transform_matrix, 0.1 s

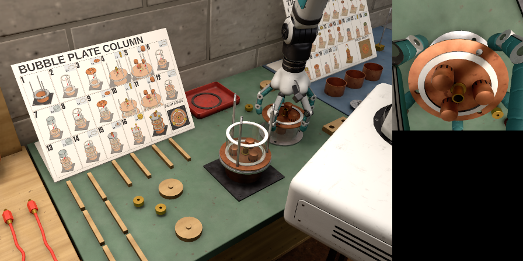R 415 -309 66, 0 0 -100, 96 -28 0, 127, tips 0 -69 146, 67 -22 146, 43 59 147, -43 58 147, -66 -22 146. Base. Camera 38 544 679, 51 -62 -60, -77 -64 0
matrix: 0.281 0.960 -0.001 0.415 0.960 -0.281 0.003 -0.309 0.003 -0.002 -1.000 0.066; gripper: 0.127; thumb: 0.000 -0.069 0.146; index: 0.067 -0.022 0.146; middle: 0.043 0.059 0.147; ring: -0.043 0.058 0.147; little: -0.066 -0.022 0.146
base: 0.000 0.000 0.000

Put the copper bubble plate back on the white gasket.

matrix: 0.281 0.960 -0.001 0.416 0.960 -0.281 0.003 -0.309 0.002 -0.002 -1.000 0.066; gripper: 0.108; thumb: 0.000 -0.064 0.147; index: 0.057 -0.019 0.147; middle: 0.037 0.051 0.148; ring: -0.037 0.051 0.148; little: -0.056 -0.018 0.147
